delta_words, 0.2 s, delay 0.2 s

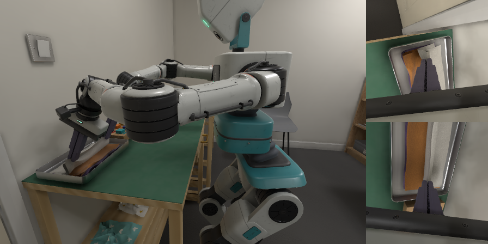R -332 289 716, -46 88 10, -86 -47 17, 2. L -367 289 531, -47 88 9, -86 -48 17, 2. Base. Camera 357, 0 31 95, 100 1 0

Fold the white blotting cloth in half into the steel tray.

R right 21 down 21 near 5 tipright 2 close 2 L right 20 down 21 near 4 tipright 2 close 2 B500500500
